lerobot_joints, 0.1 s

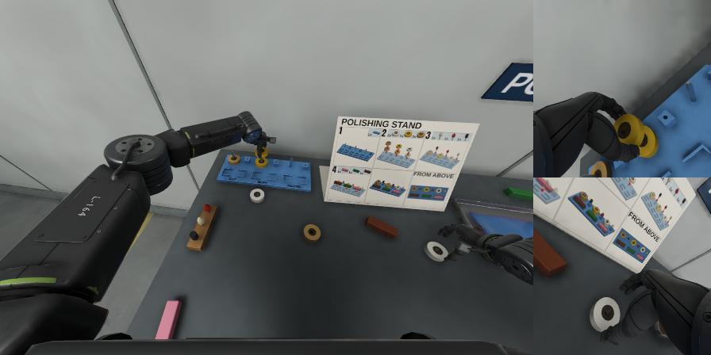R joints 103 119 -122 123 45 -48 48, 324 -515 50, 0 0 -100, 89 -45 0, 68, tips 13 -1 105, 20 80 106, 5 80 105, -8 33 55, -18 33 49. L joints 86 10 -100 55 66 -47 47, 698 18 91, 3 -3 -100, -98 20 -3, 45, tips 13 -9 104, 20 -67 105, 5 -67 105, -8 -36 47, -18 -35 43. Torso joints 740. Base. Head 0 48. Camera 132 -2 558, 67 0 -74, 0 -100 0
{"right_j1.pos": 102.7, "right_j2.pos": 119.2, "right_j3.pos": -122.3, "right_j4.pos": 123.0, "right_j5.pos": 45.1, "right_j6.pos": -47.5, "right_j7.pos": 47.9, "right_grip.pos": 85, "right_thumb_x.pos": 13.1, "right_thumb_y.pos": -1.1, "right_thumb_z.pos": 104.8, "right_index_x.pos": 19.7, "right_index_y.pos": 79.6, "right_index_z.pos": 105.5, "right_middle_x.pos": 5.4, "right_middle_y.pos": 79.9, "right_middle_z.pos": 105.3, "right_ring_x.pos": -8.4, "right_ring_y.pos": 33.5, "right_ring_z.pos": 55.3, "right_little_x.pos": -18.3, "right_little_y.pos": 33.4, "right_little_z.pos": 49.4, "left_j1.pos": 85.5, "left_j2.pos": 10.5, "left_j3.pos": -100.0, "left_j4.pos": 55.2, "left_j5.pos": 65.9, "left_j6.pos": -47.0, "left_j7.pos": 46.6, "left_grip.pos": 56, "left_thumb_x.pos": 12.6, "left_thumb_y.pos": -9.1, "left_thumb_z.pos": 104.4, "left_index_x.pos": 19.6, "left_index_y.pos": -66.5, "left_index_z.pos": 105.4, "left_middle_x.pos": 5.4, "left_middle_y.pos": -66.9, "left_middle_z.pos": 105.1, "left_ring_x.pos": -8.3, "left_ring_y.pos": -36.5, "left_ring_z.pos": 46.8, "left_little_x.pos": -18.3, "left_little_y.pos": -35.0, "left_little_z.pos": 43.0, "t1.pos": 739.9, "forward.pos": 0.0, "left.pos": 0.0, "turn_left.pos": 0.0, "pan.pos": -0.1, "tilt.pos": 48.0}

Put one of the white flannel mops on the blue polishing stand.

{"right_j1.pos": 103.0, "right_j2.pos": 118.6, "right_j3.pos": -124.6, "right_j4.pos": 122.2, "right_j5.pos": 43.1, "right_j6.pos": -46.0, "right_j7.pos": 49.5, "right_grip.pos": 85, "right_thumb_x.pos": 13.2, "right_thumb_y.pos": -1.8, "right_thumb_z.pos": 104.7, "right_index_x.pos": 19.6, "right_index_y.pos": 79.7, "right_index_z.pos": 105.5, "right_middle_x.pos": 5.4, "right_middle_y.pos": 80.6, "right_middle_z.pos": 105.3, "right_ring_x.pos": -8.6, "right_ring_y.pos": 33.6, "right_ring_z.pos": 54.9, "right_little_x.pos": -18.2, "right_little_y.pos": 33.4, "right_little_z.pos": 49.4, "left_j1.pos": 84.2, "left_j2.pos": 9.9, "left_j3.pos": -100.2, "left_j4.pos": 54.0, "left_j5.pos": 65.1, "left_j6.pos": -45.9, "left_j7.pos": 46.6, "left_grip.pos": 37, "left_thumb_x.pos": 12.7, "left_thumb_y.pos": -19.1, "left_thumb_z.pos": 103.4, "left_index_x.pos": 19.8, "left_index_y.pos": -60.6, "left_index_z.pos": 104.6, "left_middle_x.pos": 5.4, "left_middle_y.pos": -62.8, "left_middle_z.pos": 104.2, "left_ring_x.pos": -8.4, "left_ring_y.pos": -35.8, "left_ring_z.pos": 47.4, "left_little_x.pos": -18.0, "left_little_y.pos": -35.0, "left_little_z.pos": 43.1, "t1.pos": 740.0, "forward.pos": 0.0, "left.pos": 0.2, "turn_left.pos": 0.0, "pan.pos": -0.1, "tilt.pos": 48.0}
